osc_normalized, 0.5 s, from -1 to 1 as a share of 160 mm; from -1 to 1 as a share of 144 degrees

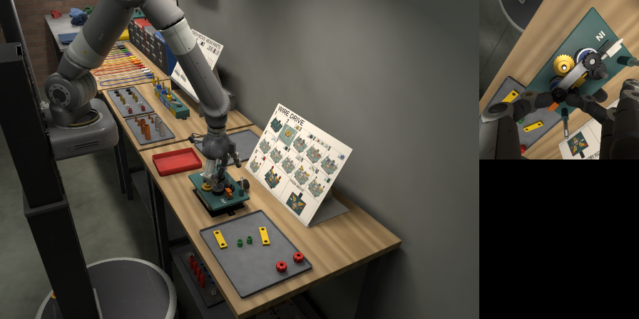R 441 -234 121, 0 0 -100, 78 62 0, 20, tips 0 -23 158, 30 115 165, 0 20 160, -30 109 168. Base. Camera -6 -1231 863, 40 75 -52, 89 -47 1

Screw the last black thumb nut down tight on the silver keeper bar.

[0.002, -0.001, -0.002, 0.001, 0.000, -0.257, 0.93, 0.000, 0.013, -0.006, 0.000, -0.035, 0.021, 0.000, -0.013, -0.006, 0.000, -0.075, 0.040, 0.000, 0.000, 0.000]
